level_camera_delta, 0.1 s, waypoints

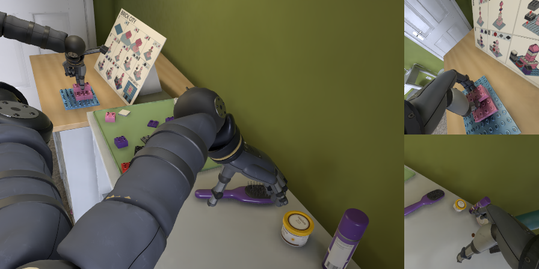R 114 441 465, 0 100 1, 96 0 28, 96, tips 15 -12 123, 21 106 124, 4 106 125, -13 107 122, -28 104 102. L -425 639 1250, 0 100 1, 41 1 -91, 25, tips 17 -26 124, 24 -67 125, 7 -66 126, -10 -43 56, -22 -42 51. Base. Camera 1492, 5 56 83, 100 -9 0

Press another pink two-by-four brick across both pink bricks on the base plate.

R500500501 L499510500500500500486t504460482i497520493m498522490r500501500l500500500 B500500500
